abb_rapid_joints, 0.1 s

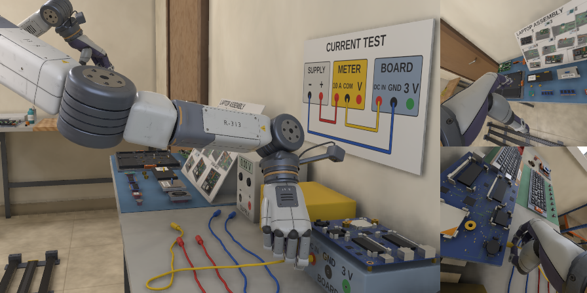R joints 31 60 -30 57 40 -94 120, 435 -683 828, 11 8 -99, -68 -72 -14, 0, tips 16 38 106, 20 53 108, 6 45 62, -10 43 56, -22 42 51. L joints 81 40 -64 116 57 -98 65, 543 136 1128, 0 0 -100, -100 0 0, 96, tips 15 12 123, 21 -106 124, 4 -106 125, -13 -107 122, -28 -104 102. Torso joints 739. Base. Camera -142 -1071 1138, 71 69 -16, 70 -71 1
T_ROB_R: MoveAbsJ [31.0,60.2,-30.1,57.4,40.3,-93.8,120.4], vmax, fine, tool0;
T_ROB_R: g_MoveTo 0.0;
T_ROB_R: Set_thumb [15.5,38.0,105.8];
T_ROB_R: Set_index [19.9,52.9,108.1];
T_ROB_R: Set_middle [6.5,45.0,62.4];
T_ROB_R: Set_ring [-9.7,43.3,55.7];
T_ROB_R: Set_little [-21.9,41.6,51.0];
T_ROB_L: MoveAbsJ [80.7,40.3,-63.5,115.5,56.7,-98.0,64.6], vmax, fine, tool0;
T_ROB_L: g_MoveTo 96.0;
T_ROB_L: Set_thumb [15.1,12.0,123.1];
T_ROB_L: Set_index [21.1,-105.7,124.2];
T_ROB_L: Set_middle [4.0,-106.2,125.3];
T_ROB_L: Set_ring [-12.5,-106.9,121.6];
T_ROB_L: Set_little [-28.1,-104.4,102.2];
Set_torso [738.9];
Set_base [0.0,0.0,0.0];

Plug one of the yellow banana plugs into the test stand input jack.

T_ROB_R: MoveAbsJ [34.5,58.4,-31.0,53.4,38.4,-93.1,118.3], vmax, fine, tool0;
T_ROB_R: g_MoveTo 0.2;
T_ROB_R: Set_thumb [20.0,57.5,93.3];
T_ROB_R: Set_index [23.4,33.9,93.7];
T_ROB_R: Set_middle [6.5,45.0,62.3];
T_ROB_R: Set_ring [-9.8,43.5,55.5];
T_ROB_R: Set_little [-21.4,40.9,50.9];
T_ROB_L: MoveAbsJ [80.7,40.1,-63.6,115.1,56.6,-97.8,64.5], vmax, fine, tool0;
Set_base [0.0,-0.1,0.0];
